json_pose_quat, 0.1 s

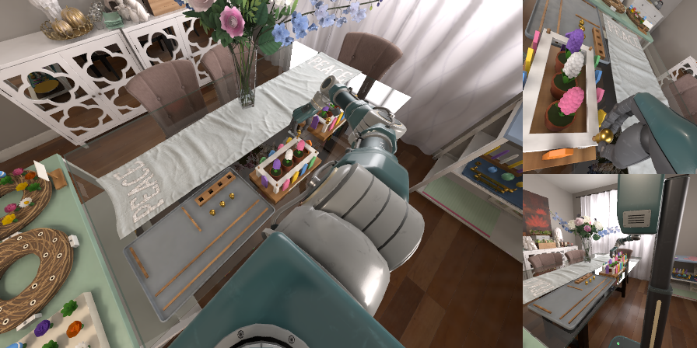R 375 -596 136, -1 0 -100, 56 83 -1, 17, tips 15 30 124, 24 61 126, 6 62 125, -10 43 56, -22 42 51. Base. Head -46 60. Camera 98 -55 754, 34 -35 -87, -72 -69 0
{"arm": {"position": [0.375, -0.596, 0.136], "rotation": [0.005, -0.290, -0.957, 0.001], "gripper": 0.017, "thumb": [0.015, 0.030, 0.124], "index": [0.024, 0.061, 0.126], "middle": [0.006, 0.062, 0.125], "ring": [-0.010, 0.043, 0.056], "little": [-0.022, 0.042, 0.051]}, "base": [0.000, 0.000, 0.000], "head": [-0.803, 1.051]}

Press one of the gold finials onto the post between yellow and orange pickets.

{"arm": {"position": [0.372, -0.595, 0.134], "rotation": [-0.011, -0.290, -0.957, -0.020], "gripper": 0.002, "thumb": [0.017, 0.045, 0.120], "index": [0.022, 0.052, 0.123], "middle": [0.006, 0.057, 0.122], "little": [-0.021, 0.042, 0.051]}}
